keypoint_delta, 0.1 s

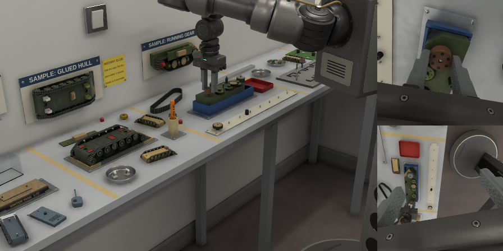R 426 187 1787, 0 100 0, 92 0 -40, 110. L 62 600 1609, 0 100 0, -74 0 67, 31. Base. Camera 694, -1 42 91, 100 2 0

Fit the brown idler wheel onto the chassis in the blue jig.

R500500500 L500509500503500497496500503
